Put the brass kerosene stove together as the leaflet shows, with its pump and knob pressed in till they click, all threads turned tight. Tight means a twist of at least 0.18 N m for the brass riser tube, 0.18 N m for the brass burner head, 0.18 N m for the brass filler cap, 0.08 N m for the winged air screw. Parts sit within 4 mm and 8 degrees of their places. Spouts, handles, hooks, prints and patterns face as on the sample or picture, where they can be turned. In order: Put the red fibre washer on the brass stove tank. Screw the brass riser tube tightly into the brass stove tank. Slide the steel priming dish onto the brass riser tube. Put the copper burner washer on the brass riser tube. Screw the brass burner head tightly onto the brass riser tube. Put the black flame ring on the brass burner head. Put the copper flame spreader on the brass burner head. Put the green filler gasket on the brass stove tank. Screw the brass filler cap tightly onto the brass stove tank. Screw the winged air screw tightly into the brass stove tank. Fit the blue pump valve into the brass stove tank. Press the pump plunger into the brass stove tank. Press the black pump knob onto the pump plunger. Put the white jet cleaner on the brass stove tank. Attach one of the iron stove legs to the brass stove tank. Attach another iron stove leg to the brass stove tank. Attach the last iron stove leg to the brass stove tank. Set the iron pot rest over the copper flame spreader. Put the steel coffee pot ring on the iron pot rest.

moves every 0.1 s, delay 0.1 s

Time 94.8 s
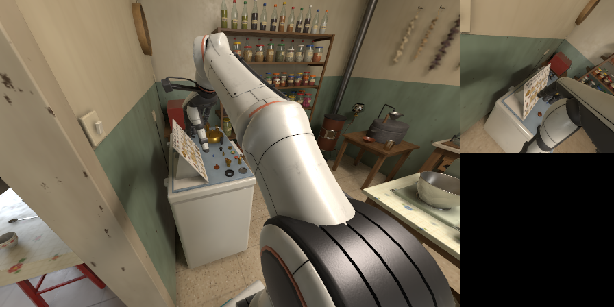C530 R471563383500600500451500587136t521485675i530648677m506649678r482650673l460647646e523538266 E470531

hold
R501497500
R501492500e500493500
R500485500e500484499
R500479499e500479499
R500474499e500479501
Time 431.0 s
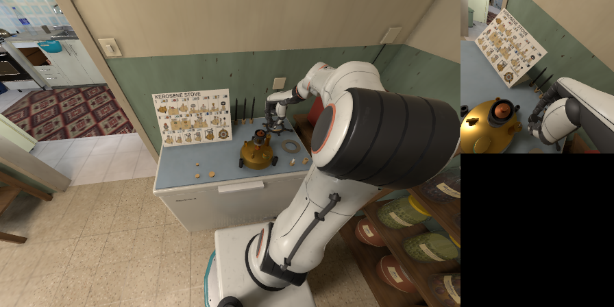C550 R556625402500600499453501588009t521544676i523584678m509564590r486561580l469560572e542533282 E492550

R500506499
hold
hold
hold
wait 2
R499499499t502513497i501488497
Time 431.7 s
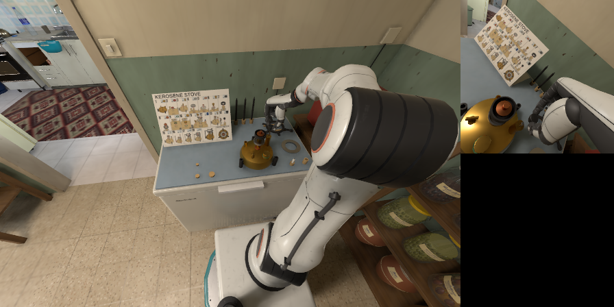C550 R556627402501600500453501588009t521544676i523584678m509564590r486561580l469560572e542533282 E492550

hold
hold
R500500499
hold
R500498499
R499491495500501500500
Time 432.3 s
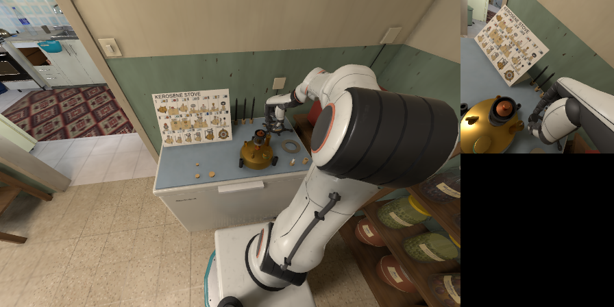C550 R555627402501600500453501588009t522544676i522585679m509564589r486561580l469560572e542533282 E492550

R498485491500503501500
R497492487500504501500
R497504486500504500500
R498509491500503500500
R499507497
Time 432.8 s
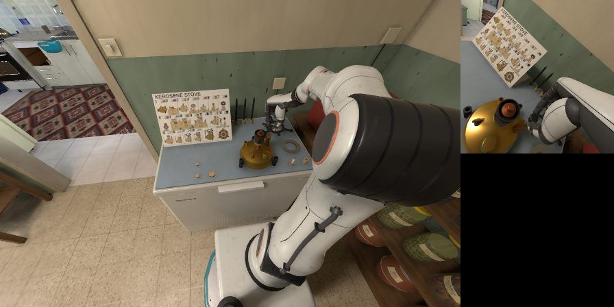C549 R554625397500600500458500591009t522544676i522585679m509564589r486561580l469560572e539531276 E492550

R500505500
hold
R500500499
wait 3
R500498499
R500497499
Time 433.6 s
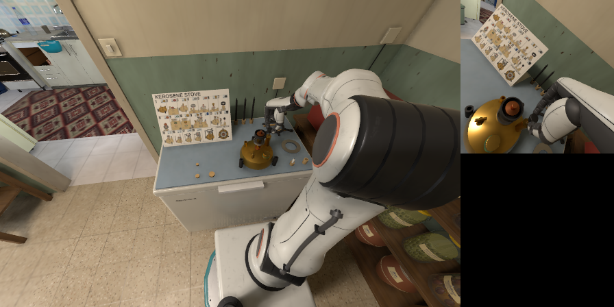C549 R554627397500600500458500591009t522544676i522585679m509564589r486561580l469560572e539532276 E492550

R500497499
R501498499
R501500498
R501503498
R500505499
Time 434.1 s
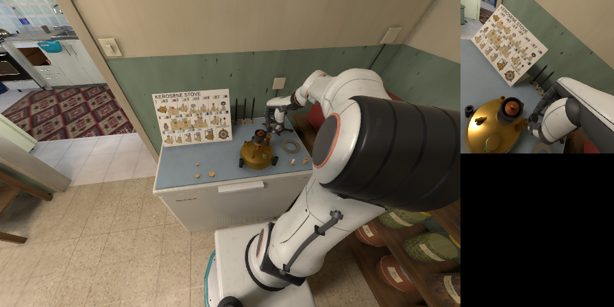C549 R554627397500600500458500591009t522544676i522585679m509564589r486561580l469560572e539531276 E492550

R500506500
R500505500
R500505499t500512497i502487496
R500505499
R500505499
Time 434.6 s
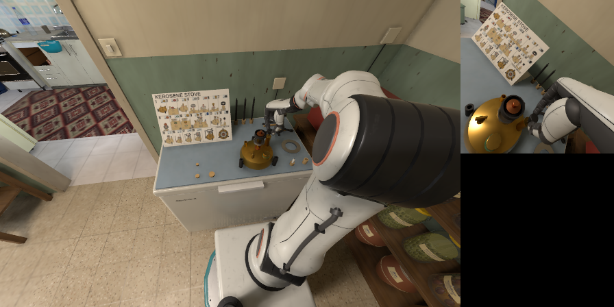C549 R554630397500600500458500591009t522545676i522585679m509564589r486561580l469560572e540532277 E492550

R500505499
hold
R500499499
hold
hold
hold
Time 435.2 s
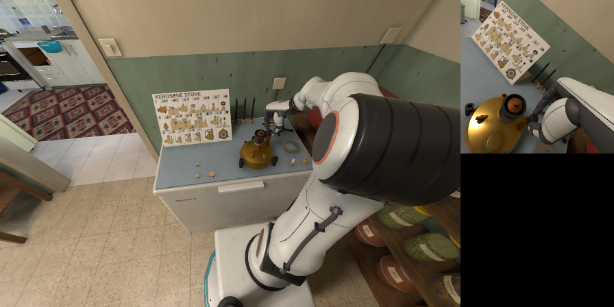C549 R554631397500600500458500591009t521544676i522585679m509564589r486561580l469560572e540532277 E492550

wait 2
Rt501513496i502486495
R500502499t503527491i505473489m500499502r500500501l501499502
R500505499t505542482i508458479
R500507499t506548478i509453475m500500501l501500501
R500509499i509453475m500501499r499500499l500500499
R500511499
R499512499l500500499
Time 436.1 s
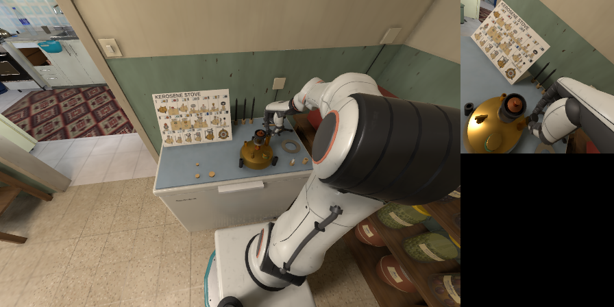C549 R554632397500600500458500591007t521546676i523584678m509564590r486561581l469559573e540532278 E492550

R500513499m500500499r500501499
hold
hold
hold
R499515499
R499518499
